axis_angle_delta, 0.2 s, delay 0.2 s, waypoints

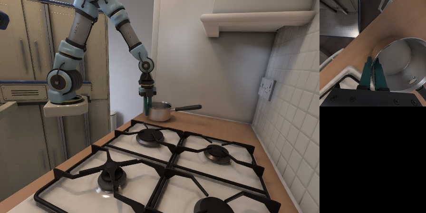R 532 -276 30, 8 0 -100, 100 -2 8, 7. Camera 266 -967 298, 41 86 -29, 91 -41 7

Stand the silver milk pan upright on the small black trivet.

position: -2.1 -2.5 7.2; rotation: -0.25 -0.97 -0.04 0.8; gripper: 0.0
